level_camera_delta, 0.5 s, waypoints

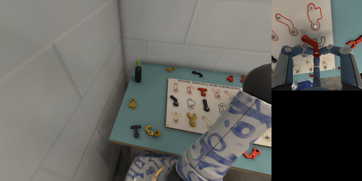R 564 468 330, 0 100 0, 57 0 -82, 18, tips 0 -17 131, 15 8 131, -15 8 131. Base. Camera 1508, 0 74 67, 100 0 0

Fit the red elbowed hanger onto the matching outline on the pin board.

R453522575500488501486t500509495i488493491m512494491 B500500500
